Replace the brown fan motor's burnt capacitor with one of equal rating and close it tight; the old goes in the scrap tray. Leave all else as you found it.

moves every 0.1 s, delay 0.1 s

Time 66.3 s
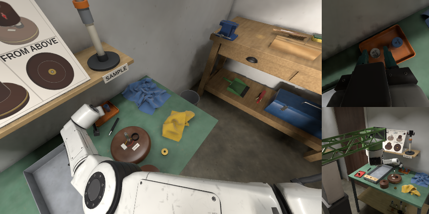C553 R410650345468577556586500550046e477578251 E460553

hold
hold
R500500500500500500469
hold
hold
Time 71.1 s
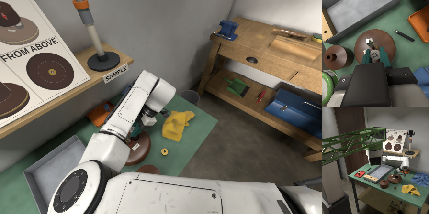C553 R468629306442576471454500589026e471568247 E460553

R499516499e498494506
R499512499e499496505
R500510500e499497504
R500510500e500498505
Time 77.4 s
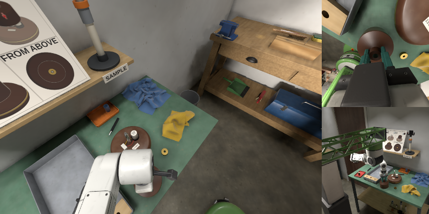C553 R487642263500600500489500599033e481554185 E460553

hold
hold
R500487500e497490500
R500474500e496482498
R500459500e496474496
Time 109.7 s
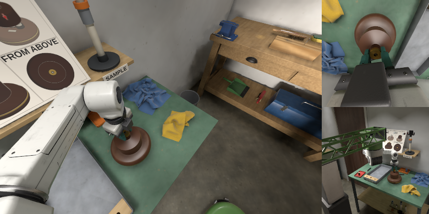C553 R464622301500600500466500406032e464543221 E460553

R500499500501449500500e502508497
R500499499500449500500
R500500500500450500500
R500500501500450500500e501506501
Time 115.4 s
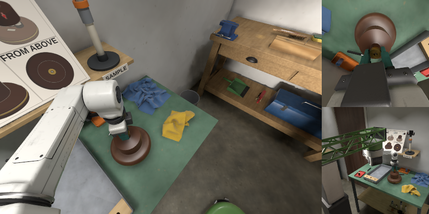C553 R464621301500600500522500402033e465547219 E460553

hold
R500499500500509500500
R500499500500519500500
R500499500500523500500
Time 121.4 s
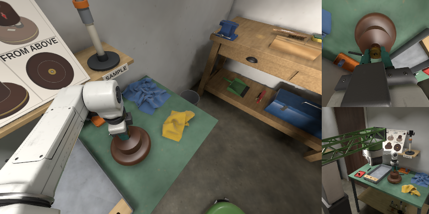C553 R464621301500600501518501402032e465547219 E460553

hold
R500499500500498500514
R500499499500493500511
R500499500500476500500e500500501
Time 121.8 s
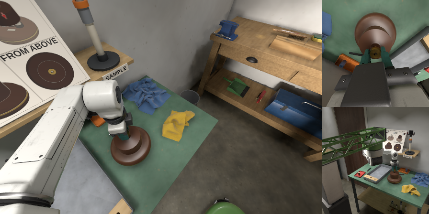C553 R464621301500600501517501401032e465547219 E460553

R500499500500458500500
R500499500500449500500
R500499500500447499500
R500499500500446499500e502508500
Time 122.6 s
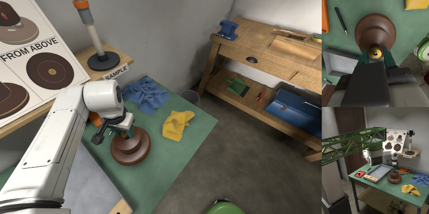C553 R464621301500600501599500490043e467554218 E460553

R500500500500447500500
R501500500500446499500e504512499
R500500500500446499500
R500499500500447500500
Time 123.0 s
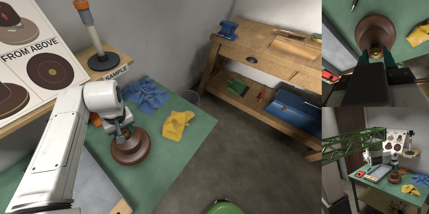C553 R464621301500600500578500562043e469560218 E460553

R500500500500447500500e505513500
R501500500500447500500
R500500499500447500500
R500499500500447500500
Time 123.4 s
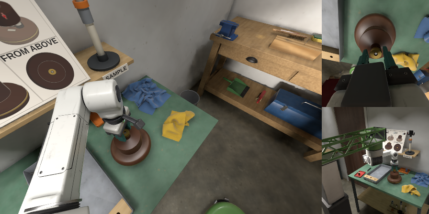C553 R464621301500600500512500599043e471565218 E460553

R500500500500446500500e507516503
R501500500500446500500
R501500500500451500472e505510502
R500500500500470500500
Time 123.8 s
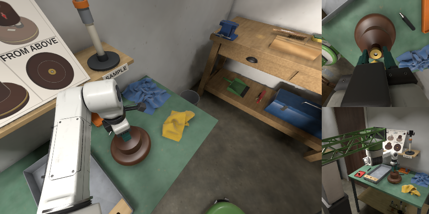C553 R464621301500600500439500579043e474573219 E460553

R500500500500494500500
R500500500500521500500e495490498
R500499500500541500500
R500499500500551500500
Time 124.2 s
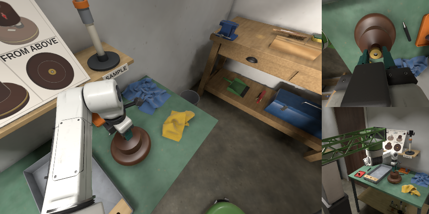C553 R464621301500600500424500565041e474572219 E460553

R500499500500553500500e492483498
R501499500500553500500
R501499500500552500500
R501499499500552500500e494483499
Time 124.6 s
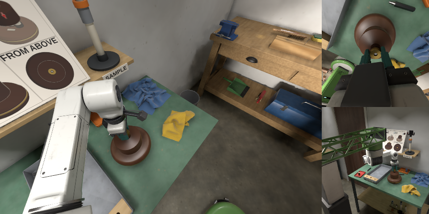C553 R464621301500600500496499600033e471565218 E460553

R501499499500552500500
R500499499500553500500
R500499499500553500500e495485500
R500499499500552501500
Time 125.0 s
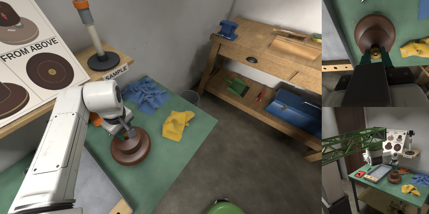C553 R464621301500600501558499582033e469560218 E460553

R500499499500552501500
R500499499499552501500e496488500
R500499499499552501500
R500499499500552501500e496486501
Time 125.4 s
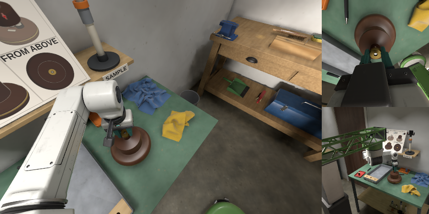C553 R464622301500600501600500510033e467555218 E460553

R500499499500553501500
R499499499500553501500
R499499499500551501500e497488502
R499499499500542501500
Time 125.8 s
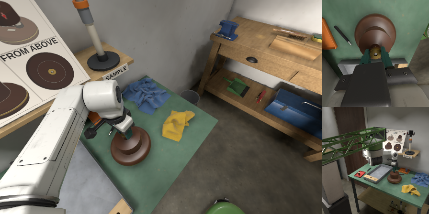C553 R464621301500600501578500438032e466550219 E460553

R499499499500533501500
R499499499500528501500
R499499499500526501500
R499499499500516501500
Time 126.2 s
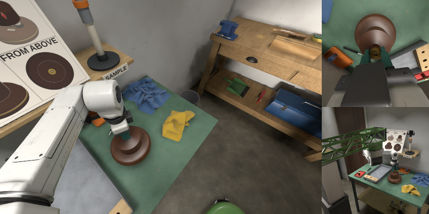C553 R464621301501600500536500407032e465547219 E460553

R499499499500506501500
hold
hold
R499499499500509501500
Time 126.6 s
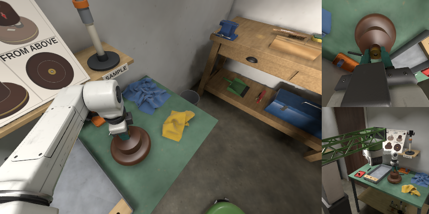C553 R464621301500600500522500402032e465546220 E460553

R499499499500518501500e499494500
R499499499500522501500
R499499499500521500500
R499499499500514500500
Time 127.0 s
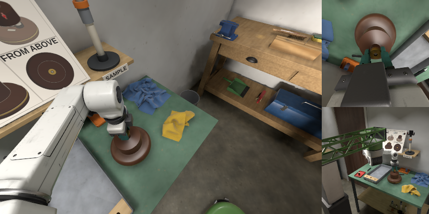C553 R464622301500600500505500400032e465545220 E460553

hold
hold
hold
R499499500500509501500
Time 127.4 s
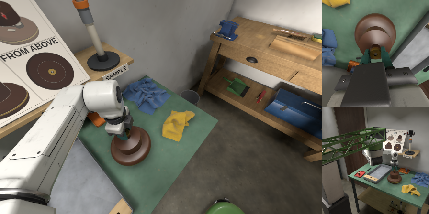C553 R464622301500600500488500401032e465545220 E460553

R499499500500518501500
R499499500500523501500
R499499500500522500500e499494500
R499499500500514500500
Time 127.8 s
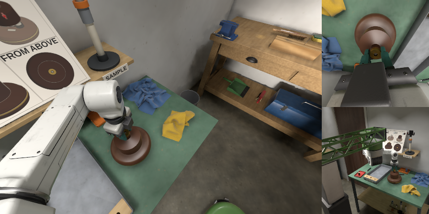C553 R464622301500600500467500405032e465544220 E460553

hold
hold
R499499500500506501500
R499499500500511501500
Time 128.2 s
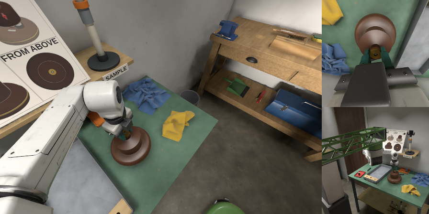C553 R464622301500600500456500410032e464543220 E460553

R499499500500514501500
R499499500500513501500
R499499500500509501500
hold
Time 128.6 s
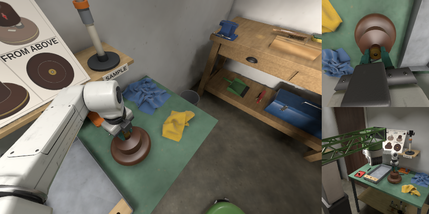C553 R464622301500600500442500418032e464543220 E460553

hold
R499499500500502500520
hold
hold
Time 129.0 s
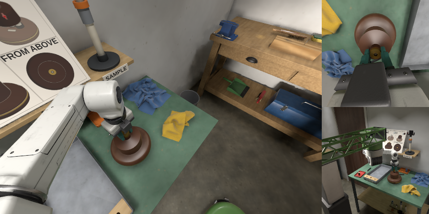C553 R464622301500600500440500420033e464543220 E460553

hold
hold
hold
R501498500500500500505
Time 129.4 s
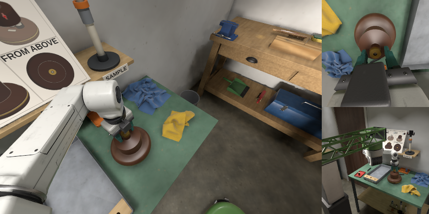C553 R464622301500600500439500421053e464543221 E460553

R502487498e501502495
R505475495500500500509e503504488
R513467488e505506480
R522464482500500500510e506502477
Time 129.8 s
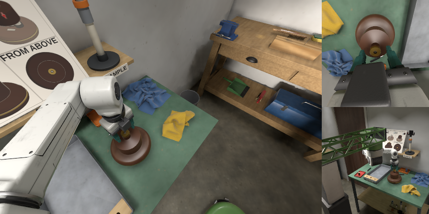C553 R465616300500600500439500421066e465543218 E460553

R529468475e507500474
R532473472500500500505e508497473
R527481476e507500478
R519487483e505500486
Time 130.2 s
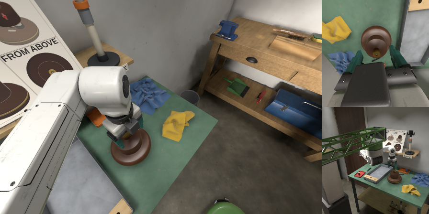C553 R476603290500600501439500421080e468544208 E460553

R511494491e503502494
hold
hold
R500500500
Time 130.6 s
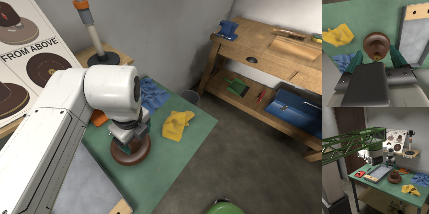C553 R481600286500600501439500421080e469544204 E460553

hold
hold
hold
hold
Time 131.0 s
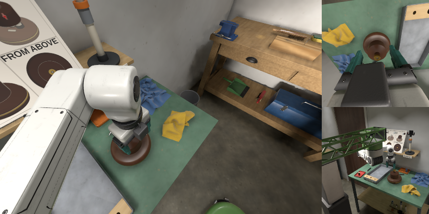C553 R481600286500600501439500421080e469544204 E460553

hold
hold
hold
hold
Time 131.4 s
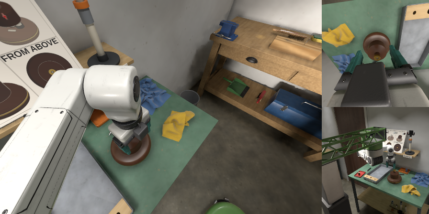C553 R481600286500600501439500421080e469544204 E460553

done
